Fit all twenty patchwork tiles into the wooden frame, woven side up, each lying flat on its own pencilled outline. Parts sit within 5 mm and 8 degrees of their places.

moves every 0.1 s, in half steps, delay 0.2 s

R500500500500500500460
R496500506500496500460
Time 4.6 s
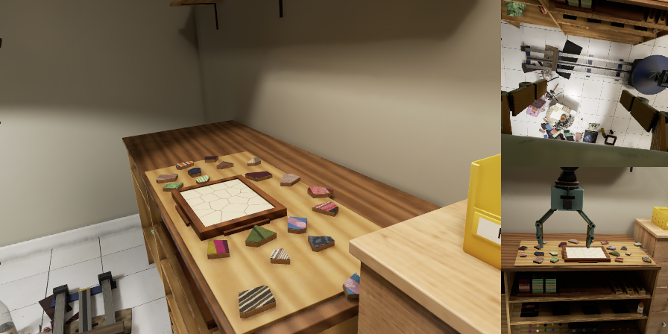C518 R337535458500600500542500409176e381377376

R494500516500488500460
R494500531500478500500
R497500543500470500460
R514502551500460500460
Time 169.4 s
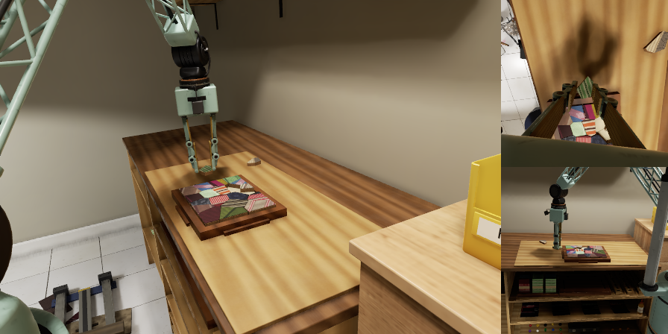C518 R460582512500600501595500531039e440415428

R563498431497430499500
R561500432496430497500
R563500431497430499500
R561500432499430498500
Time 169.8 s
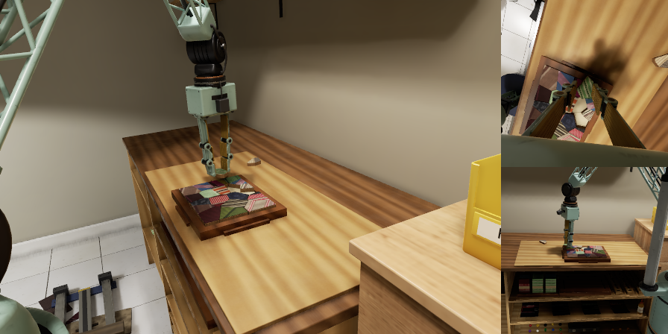C518 R472581500499600501572500569039e445412422

R562500434499432498500
R553504442496438497500
R542510454496448497500
R526514470496464497500
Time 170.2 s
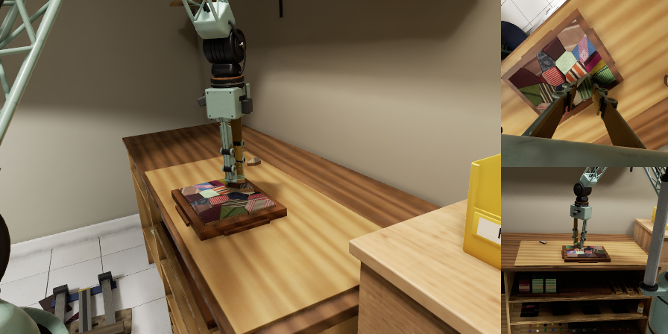C518 R486581484499600501523499597039e454408412

R516514482499480498500
R507508492499492498500
hold
hold
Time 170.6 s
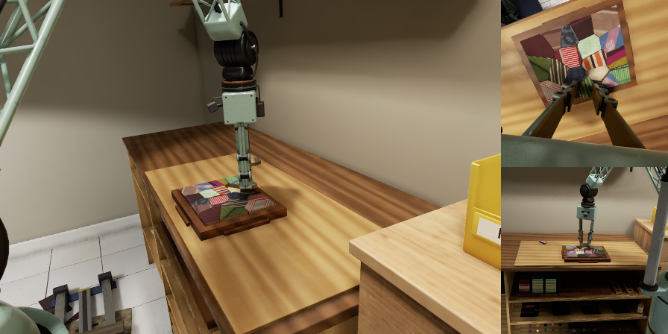C518 R491584478499600500501500600039e457408412

hold
R500514500
R500524500
R499522498
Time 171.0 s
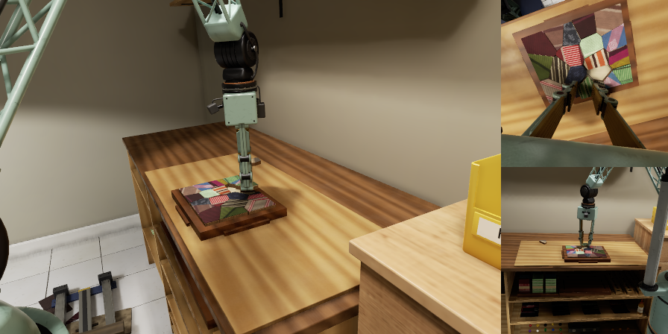C518 R492584478500600500500500600039e457408412

R498508496
hold
hold
R500500500500500500510
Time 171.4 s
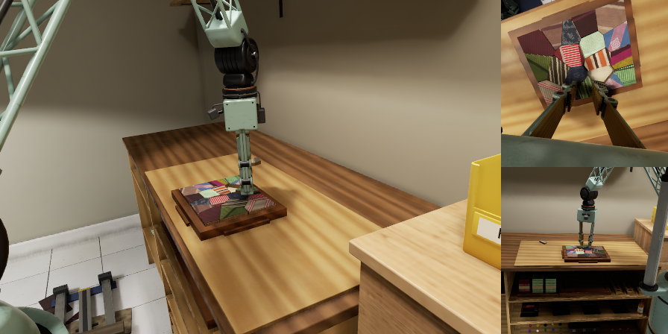C518 R491588477500600500500500600039e458409413

R500500500500500500508
hold
hold
R500498500
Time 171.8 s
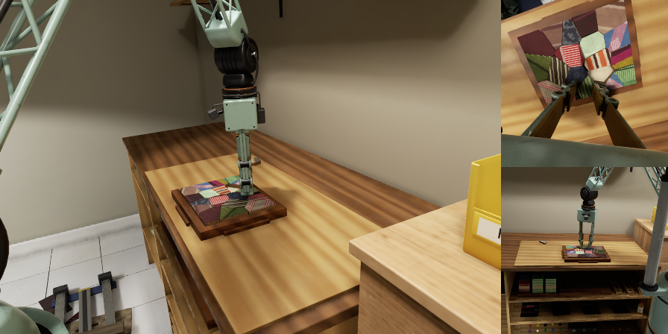C518 R491588477500600500500500600048e458409413

R500488500
R501476502500502500505
R501478511500512500500
R502488528500528500500
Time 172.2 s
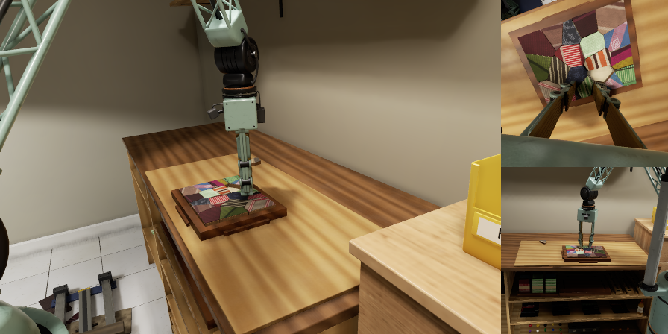C518 R491587477500600500500500600048e458409413

R503498554498548501500
R507500576498564501500
R508502598500572500500
R509500608502574499500
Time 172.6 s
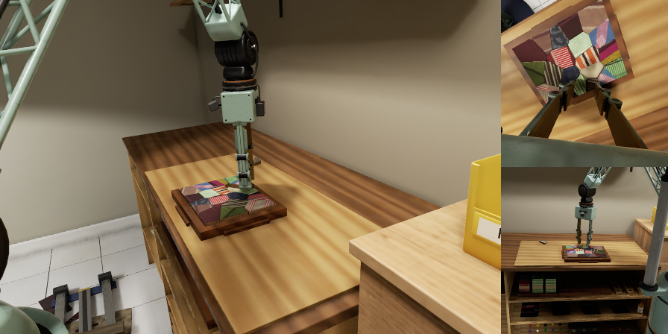C518 R492583485500600500525500597053e457412417

R509500613502574499500
R509502613502572499500
R507502614504572498500
R508502616504572498500
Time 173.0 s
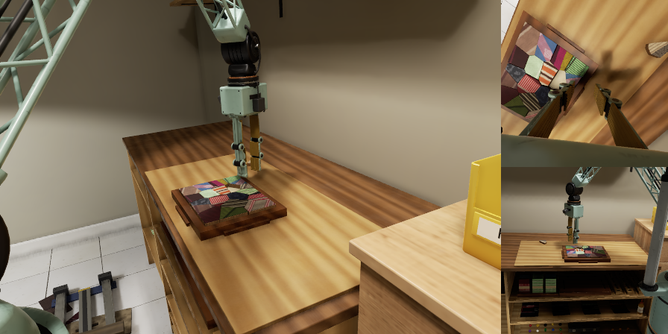C518 R494583505499600498567502574053e458419426

R509502615505574497500
R509504615505574497500
R509504615505572497500
R510510612504570498500
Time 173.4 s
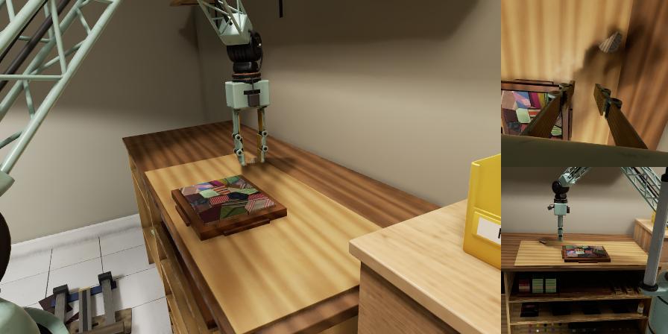C518 R495583531499600498597501522053e459436443

R508516598504562498500
R506522579505552497500
R505524553505536497500
R504522531505522497500
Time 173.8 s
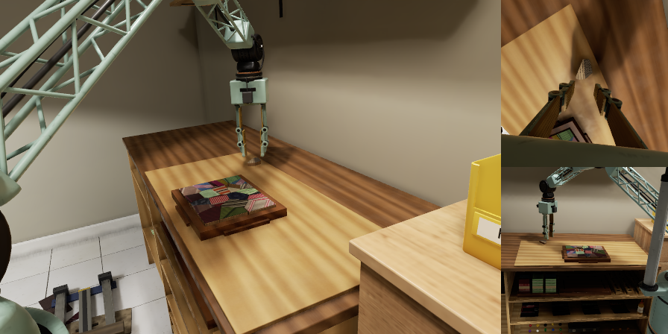C518 R497585553499600497597500474053e460454455

R502514514
hold
hold
hold
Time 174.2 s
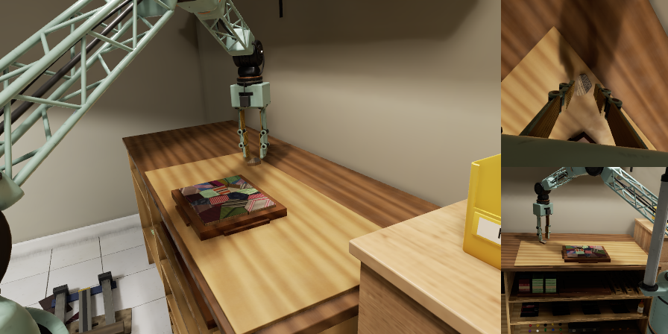C518 R498589559500600498592500460053e460458458

R502510499502502499500
R502520499
R502522499500502500500
R500516500
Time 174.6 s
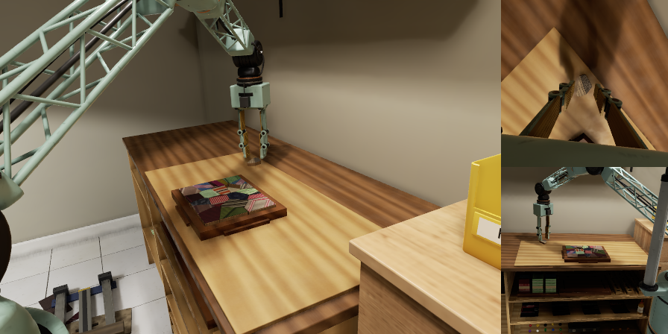C518 R498589559500600500592500460053e460457458

R500510500
hold
hold
R500500500500500500460
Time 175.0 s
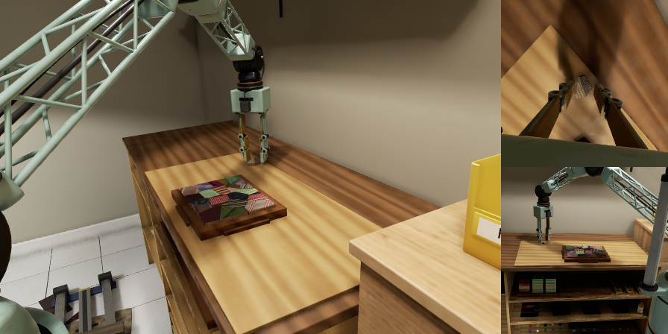C518 R498593559500600500591500459053e461459458

R500500500500500500460
R500500500500500500460
R500500500500500500460
R500500500500500500490
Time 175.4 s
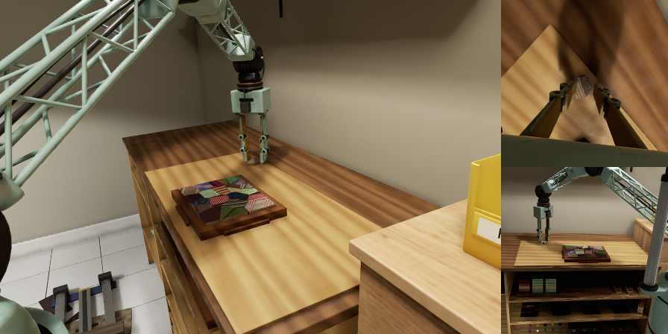C518 R498593559500600500591500459040e461459458

R500500500500500500490
R500496500500500500490
R500486500
R499470498
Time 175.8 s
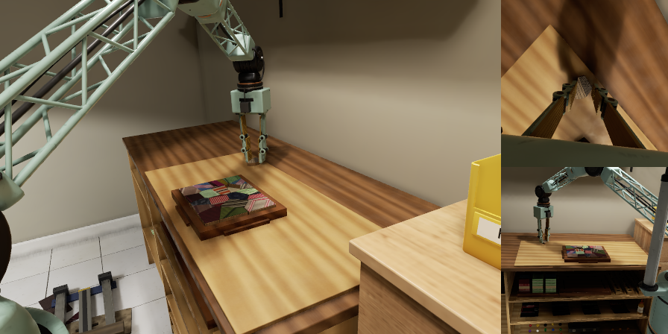C518 R498593559500600500591500459039e461459458

R498458490500494500500
R495458476500488500500
R490464454500480500500
R485472434498474501500
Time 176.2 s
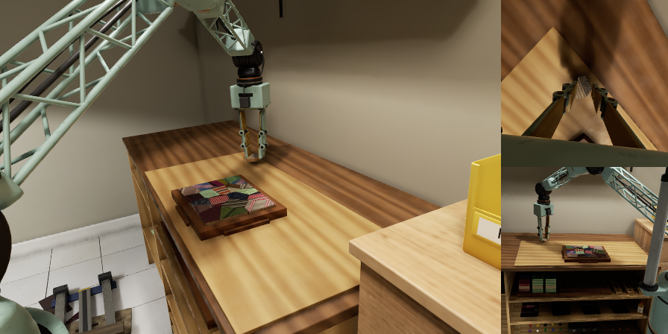C518 R497587557500600500593500462039e460453455

R481482416498470501500
R480488406496470502500
R478492400496470502500
R476496401496468502500
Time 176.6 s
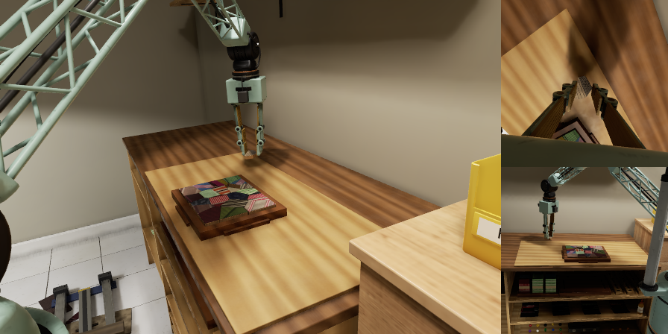C518 R494582543501600502598499481039e457437444

R476498401495468503500
R478498400495470503500
R478498402495470503500
R478498402495470503500
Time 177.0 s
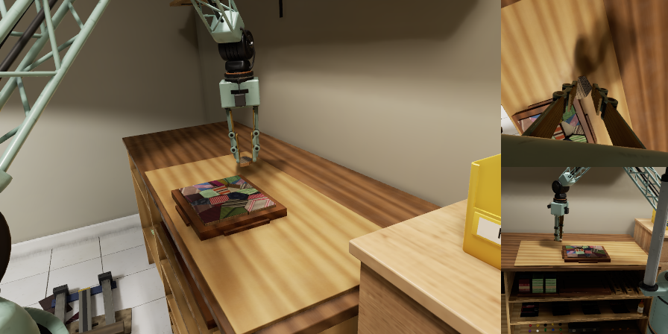C518 R490582524501600502600499501039e455426435

R478500400494470501500
R478500405496470500500
R481504416496474500500
R484510432496478502500
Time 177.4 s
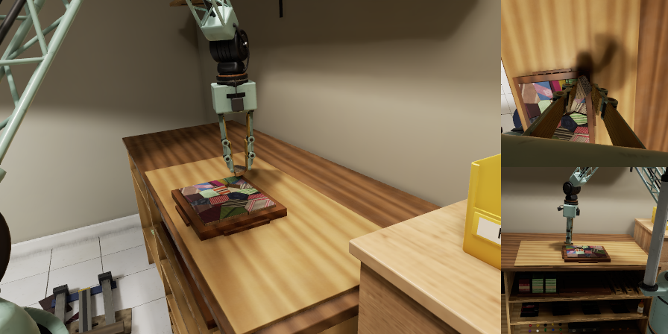C518 R486581503500600502597499523039e452415423

R489514457495484503500
R495512476496492502500
R499508489
R501504497498500501500
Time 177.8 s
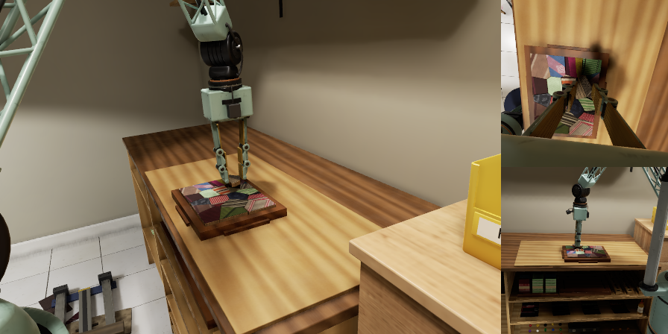C518 R482583488500600501592500540039e451409417

hold
hold
R500502500
R500506500
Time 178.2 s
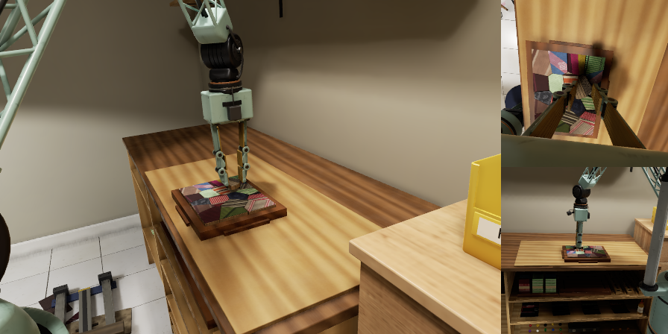C518 R482584487500600500592500540039e452410417

R500514500500502500500
R500518500
R500514500
R500506500
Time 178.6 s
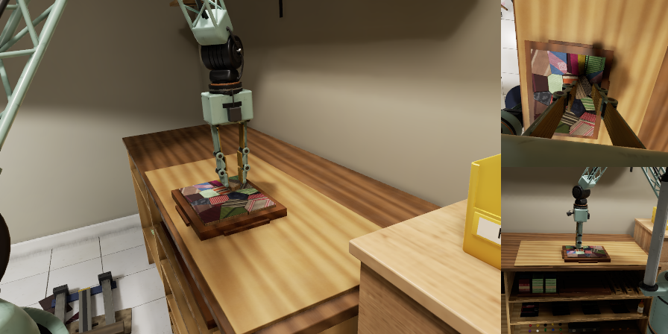C518 R482586487500600500592501539039e452411419

R500502500
hold
hold
R500500500500500500510
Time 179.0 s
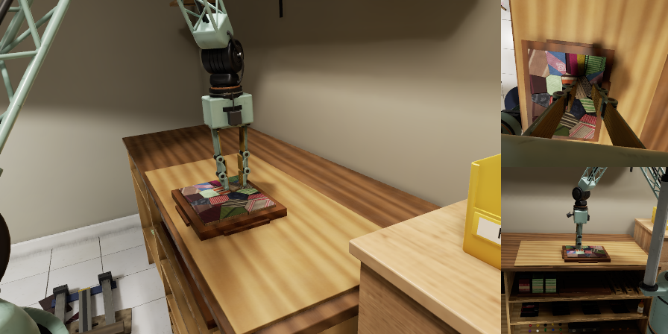C518 R482588487500600500592500539039e452412419

R500500500500500500508
hold
hold
R500498500
R500488500
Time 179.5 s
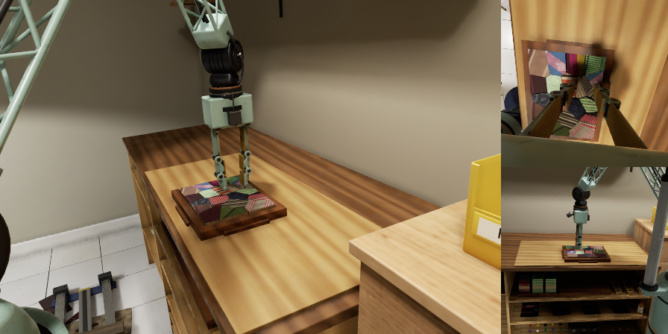C518 R482588487500600500592500539048e452411419

R500472500500500500540
R498456496500500500540
R496442491500500500540
R493422481500500500540
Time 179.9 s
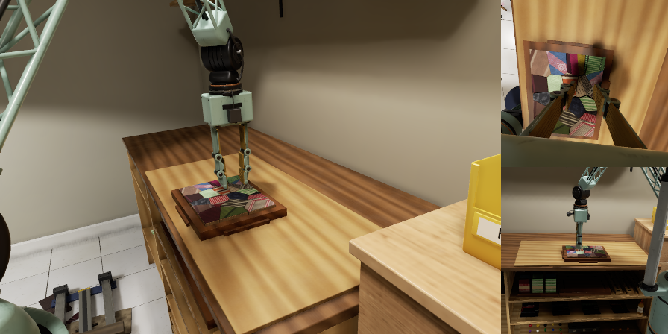C518 R482584487500600500592500539052e451409416

R492406473500500500540
R491398471498500501540
R490404474498500501540
R493428481498500501535
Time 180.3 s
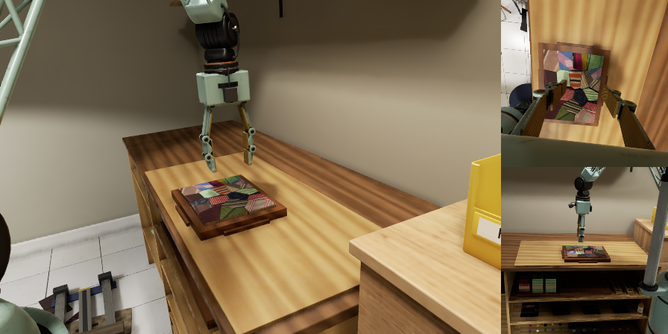C518 R481569484500600501592499539101e447401406

R497456488
R499482498496500502500
R500496500
hold
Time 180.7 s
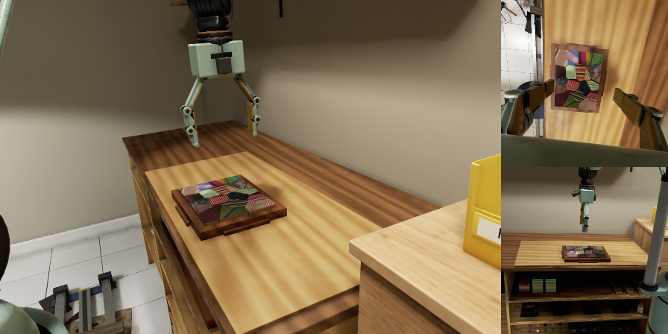C518 R479553480501600502592499539150e442394395

hold
hold
hold
hold
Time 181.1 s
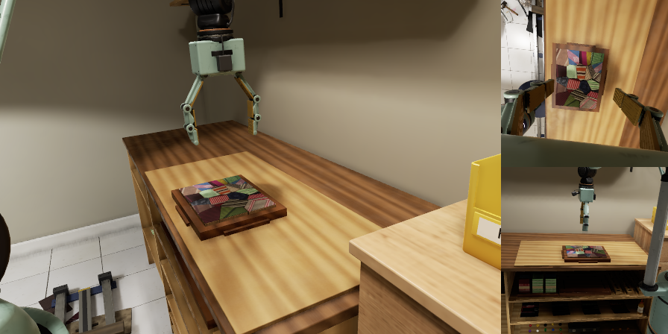C518 R479553480500600500592500539150e442394395

hold
hold
hold
hold
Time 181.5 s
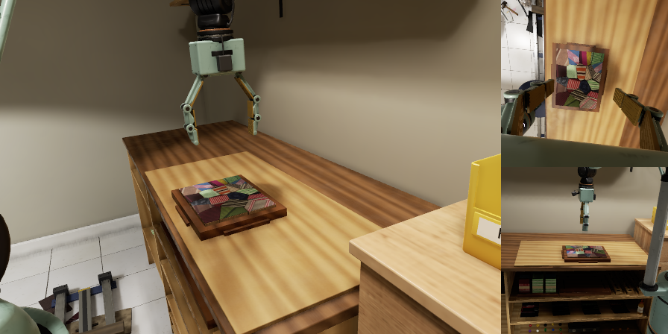C518 R479553480500600500592500539150e442394395

hold
hold
hold
hold
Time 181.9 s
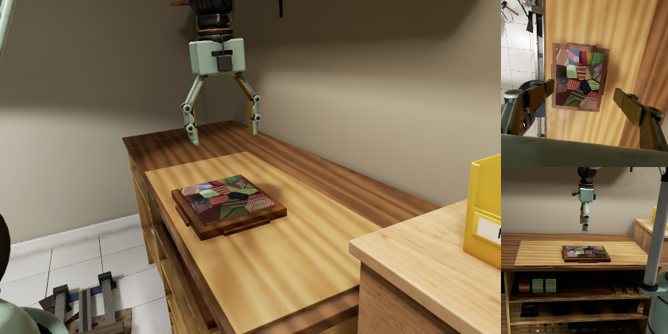C518 R479553480500600500592500539150e442394395

done
